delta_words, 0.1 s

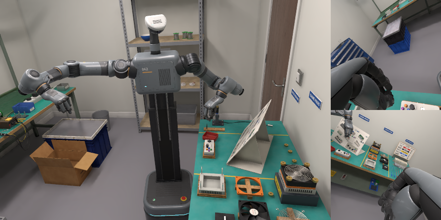R -513 476 1038, 15 98 12, 89 -8 -45, 0, tips 24 44 80, 24 48 124, 6 44 75, -13 40 67. L 211 669 1242, -4 100 -3, 89 5 45, 8, tips 17 -34 123, 25 -59 124, 6 -59 124, -14 -43 57. Base. Camera 910, -3 44 90, 100 8 0

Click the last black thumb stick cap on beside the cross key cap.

R right 0t499499500i500499500m500500501r500500500 L left 18 down 52 near 13 cw 4 close 8t501491497i500505498m500505498r500500500 B500500500
